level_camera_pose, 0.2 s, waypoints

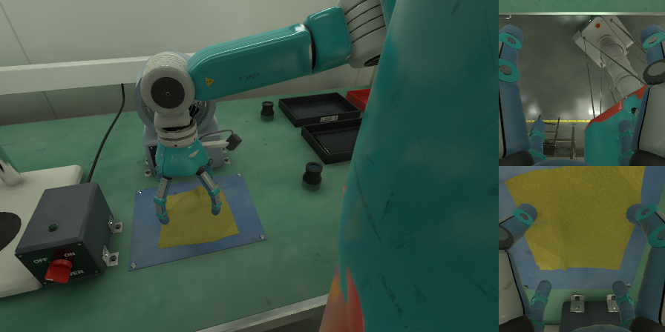R -112 349 356, -1 100 -1, -51 -1 -86, 107, tips 0 -60 123, 60 0 123, 0 60 123, -60 0 123. L -224 -124 80, 0 100 0, 50 0 87, 126, tips 0 73 123, 73 0 123, 0 -73 123, -73 0 123. Camera 408, 0 62 79, 100 0 0
R472587339499600499449499414107t500500500i500500500m500500500r500500500 L444469270500600500550500587126t500500500i500500500m500500500r500500500

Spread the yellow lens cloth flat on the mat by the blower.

R472587339499600499449499414108i501500500m500501500r499500500
